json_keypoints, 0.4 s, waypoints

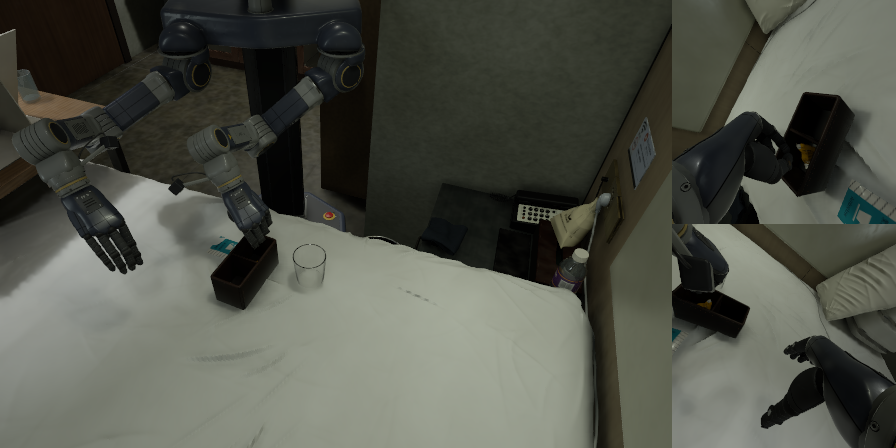R 647 -255 824, 0 0 -100, 67 74 0, 96, tips 15 -10 124, 21 104 125, 4 103 126, -12 104 122, -28 102 103. L 554 -8 743, -9 15 -98, -85 -53 0, 0, tips 16 -41 121, 17 -56 122, 7 -44 72, -10 -40 64, -21 -39 58. Base. Camera 1294 149 1481, -73 3 -68, 3 100 1
{"right": {"points": [647.4, -254.3, 944.4, 607.9, -297.4, 824.6, 686.1, -211.7, 824.2], "thumb": [14.9, -9.6, 123.8], "index": [21.0, 103.5, 125.0], "middle": [4.2, 103.5, 125.8], "ring": [-12.2, 104.0, 121.7], "little": [-28.0, 102.4, 102.9]}, "left": {"points": [564.7, -26.0, 860.7, 545.3, -13.4, 742.5, 562.3, -2.8, 742.6], "thumb": [16.1, -41.1, 120.7], "index": [16.9, -55.9, 122.3], "middle": [6.7, -43.8, 72.1], "ring": [-9.9, -40.4, 63.6], "little": [-21.2, -39.2, 57.8]}, "base": [0.0, 0.0, 0.000]}

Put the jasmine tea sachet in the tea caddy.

{"right": {"points": [647.5, -254.3, 944.4, 608.0, -297.4, 824.6, 686.2, -211.7, 824.2], "thumb": [15.1, -9.7, 124.0], "index": [20.9, 104.3, 125.4], "middle": [4.2, 103.7, 125.8], "ring": [-12.2, 104.2, 121.6], "little": [-27.9, 102.5, 102.9]}, "left": {"points": [564.7, -26.3, 876.1, 539.9, -17.1, 758.0, 567.5, 0.3, 758.1], "thumb": [14.9, -27.0, 124.7], "index": [14.7, -66.5, 125.9], "middle": [6.6, -43.8, 74.6], "ring": [-10.0, -40.5, 66.3], "little": [-21.1, -39.2, 59.2]}}
